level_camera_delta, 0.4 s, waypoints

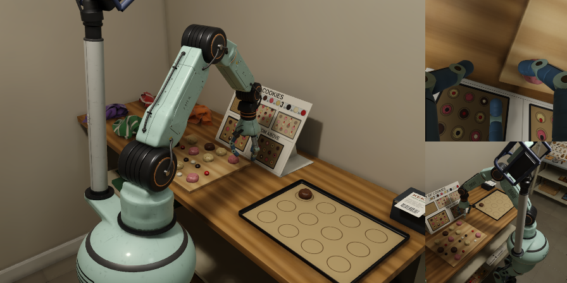R 117 719 1347, 0 100 0, -44 0 90, 63, tips 0 -40 146, 34 20 146, -35 20 146. Base. Camera 797, -1 44 90, 100 2 0

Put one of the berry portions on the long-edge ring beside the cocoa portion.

R450514550500500500501t500500500i501501500m499500500 B499500500
